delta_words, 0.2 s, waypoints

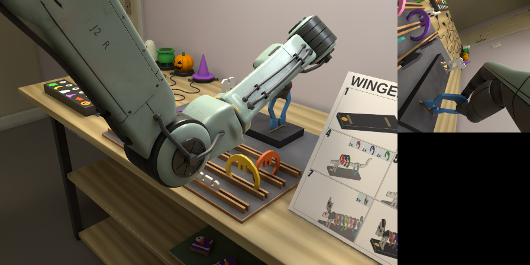R 198 327 889, 35 80 48, -58 -21 79, 0, tips 20 45 148, 23 63 150, 8 54 76, -14 52 67. Base. Camera 464, 0 44 90, 100 1 0

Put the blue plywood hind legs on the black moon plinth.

R left 1 down 2 cw 1 tipright 1 open 1t507530486i505470484m500500500r500500500 B500500500
